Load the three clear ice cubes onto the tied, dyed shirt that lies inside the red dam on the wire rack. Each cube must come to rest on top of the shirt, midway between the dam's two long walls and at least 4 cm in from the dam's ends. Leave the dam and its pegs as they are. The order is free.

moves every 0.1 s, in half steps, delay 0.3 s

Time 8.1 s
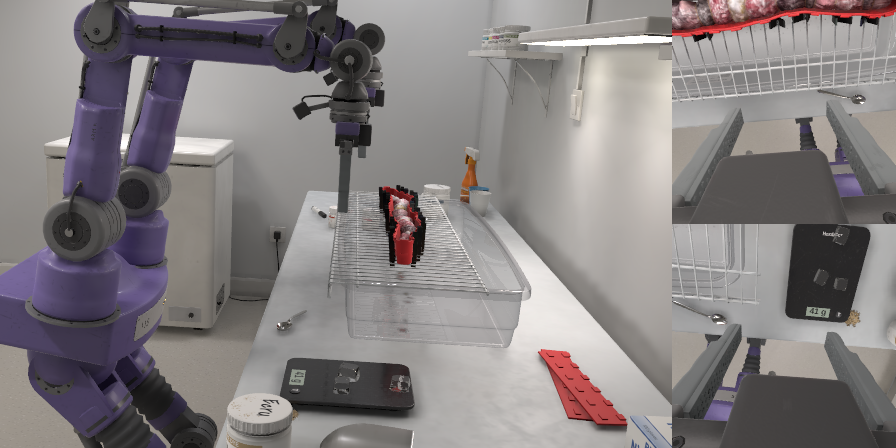C513 R508567562500600500497500400080e405498573 L519556656500600500497500400080e416500660

hold
R492500488500504500500 L502504486
R481500467500510500500 L505510462500502498496
R468500441500518500500 L508516436
R456500421500524500500 L511520414500502498500
R449500410500526500500 L513524402500504496500
R447500408500526500500 L515526398498504496495
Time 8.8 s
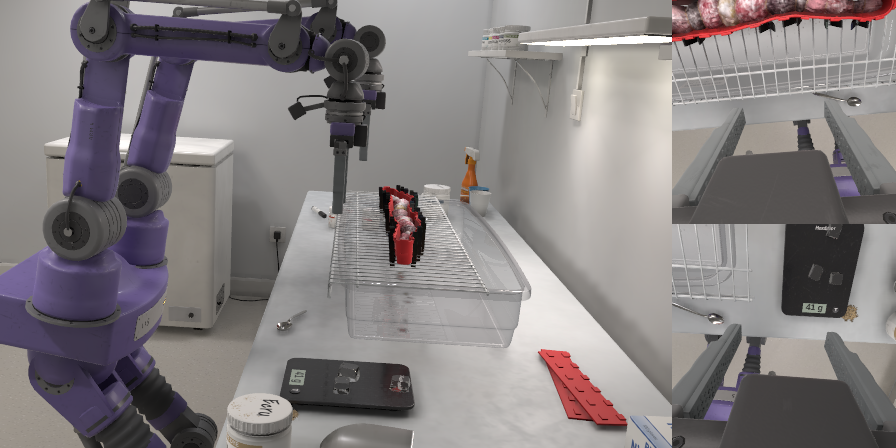C513 R505567557500600500491500400080e403498573 L520557650501600500496500400076e416500660

R447500406500528500500 L515526398498502496500
R449500406498528502500 L515524396498504496497
R449500406498528502500 L513526396
R447500406498528500500 L513528398498504498500
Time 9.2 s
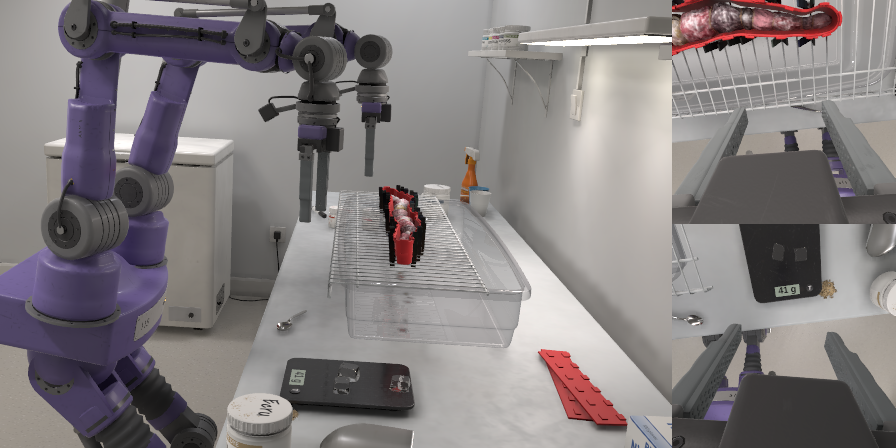C513 R494566537500600501472501404080e398498575 L523563629503600500494500400071e420501658

R447500406500528500500 L515530400498504496500
R447500408500528502500 L515532400500502496495
R449502406498528502500 L515534400500502496500
R449502406498528500500 L513534400498504496500
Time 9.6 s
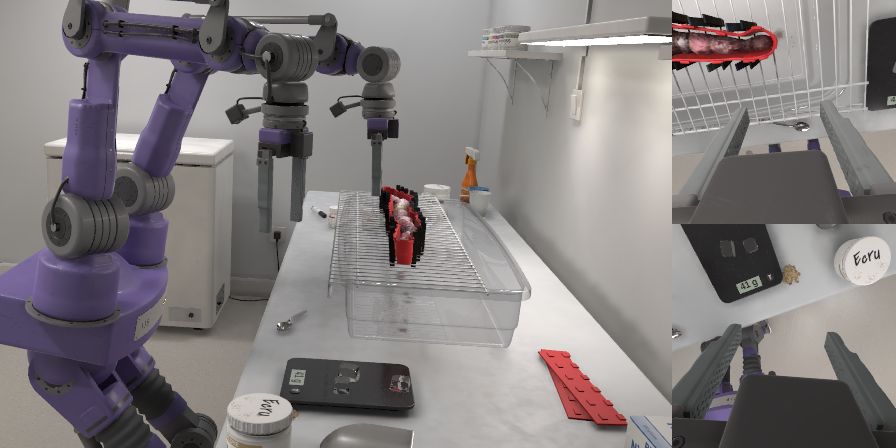C513 R482566516501600500452501412080e398498578 L526569606505600499491500400068e428504652

R449500408498526500500 L513536400498504496500
R451498413500526502500 L513536400498504496495
R460500429500522502500 L515536400498504496500
R472502447498516500500 L515538402498504496500
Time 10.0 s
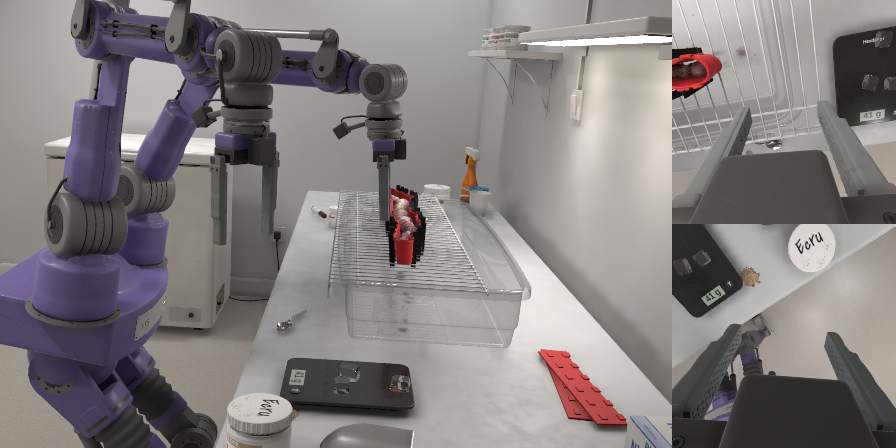C513 R471567496501600500434501425080e402498576 L529576584508600499489500401063e436510643

R483500469498508500500 L513538404
L513540404500502496495
L513548406500504496500
R500500500 L513558412498504496497
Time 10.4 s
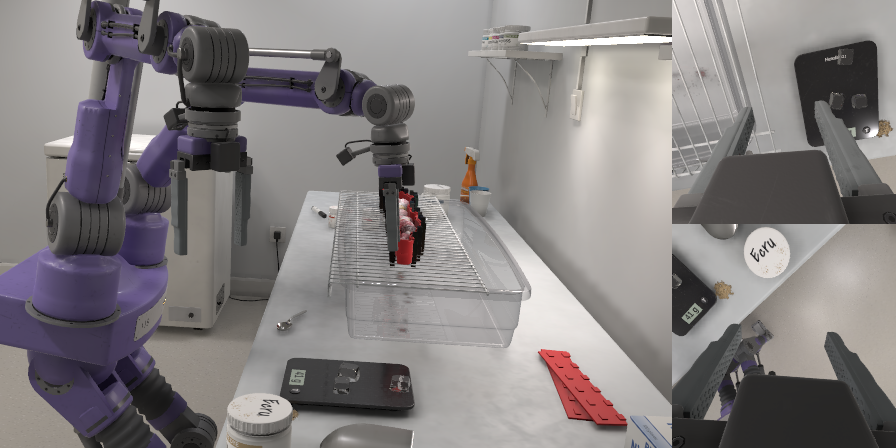C513 R463567482501600500424501435080e407499570 L532585562511599498486500401058e443519630

L510570426498504496500
L508582438498504496500
L507590454498504496500
L505592472498504496497
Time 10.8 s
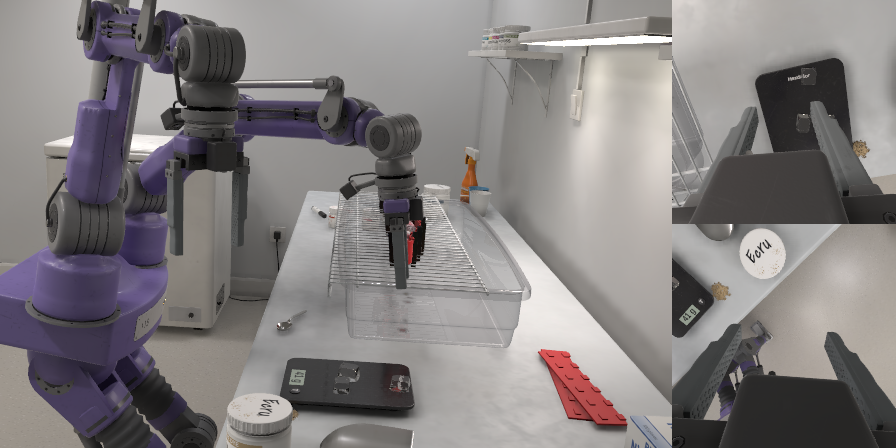C513 R462566481500600500424500435080e407499570 L535596542514599498483500401050e450535616

L504580486
L502558494
L500534500500500498500
hold
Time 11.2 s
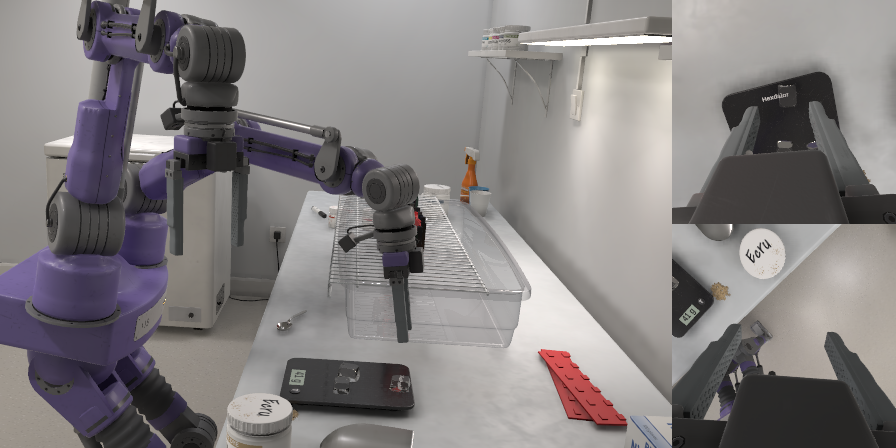C513 R462566481500600500424500435080e407499570 L536616533517599496481500402047e452546610

hold
hold
L500502500
L500518498500502502500
